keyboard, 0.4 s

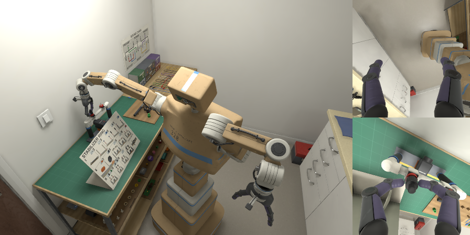R -602 947 1155, 0 100 1, -2 -1 100, 28, tips 0 -22 130, 0 22 131. L 295 780 381, 0 100 0, -73 0 68, 126, tips 0 75 146, 0 -74 147. Base. Camera 1164, 1 65 76, 100 -1 0

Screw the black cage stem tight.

R> q3 x21 thumb 0 1 -2 index 0 -5 -3
